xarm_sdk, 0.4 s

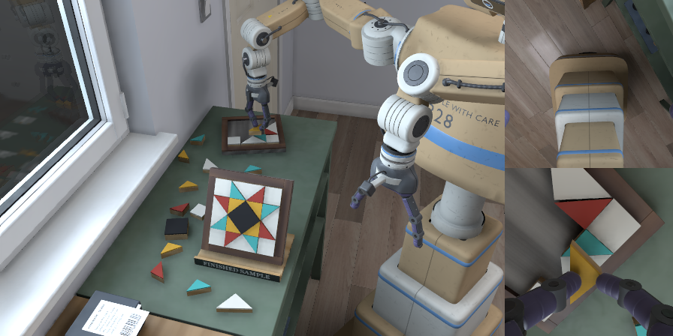R 112 -646 911, 0 0 -100, -2 100 0, 11, tips 0 -14 146, 0 14 147. L 347 -11 1073, 0 0 -100, 0 -100 0, 126, tips 0 75 146, 0 -74 147. Base. Camera 985 342 1730, -52 -61 -60, -75 66 -3
right.set_servo_cartesian([112.0, -645.8, 910.8, 179.8, -0.2, -179.0])
right.set_gripper_position(76)
right.move_thumb(0.0, -14.3, 146.3)
right.move_index(0.0, 13.5, 147.2)
left.set_servo_cartesian([346.8, -10.8, 1073.2, -180.0, 0.1, 0.0])
left.set_gripper_position(850)
left.move_thumb(0.0, 74.6, 146.0)
left.move_index(0.0, -74.0, 146.6)
base.move(0.0, 0.0, 0.0)

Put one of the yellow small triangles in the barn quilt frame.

right.set_servo_cartesian([78.1, -669.2, 900.2, 180.1, -0.3, -173.8])
right.set_gripper_position(0)
right.move_thumb(0.0, -0.2, 140.5)
right.move_index(0.0, -6.1, 137.5)
left.set_servo_cartesian([346.5, -10.9, 1073.3, -180.0, 0.0, 0.0])
base.move(-0.1, 0.0, 0.0)
